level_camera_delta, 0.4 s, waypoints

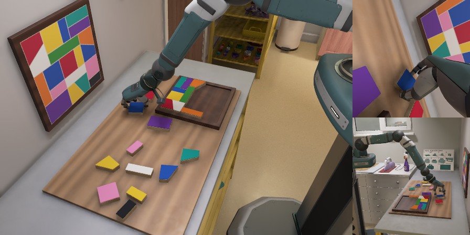R -155 709 862, 0 95 33, -100 0 -1, 34, tips 15 12 125, 15 78 125, 7 45 64. Base. Camera 746, 0 66 75, 100 0 0

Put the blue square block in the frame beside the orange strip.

R558461500496509500485t500507500i501494499m500500500 B500500500
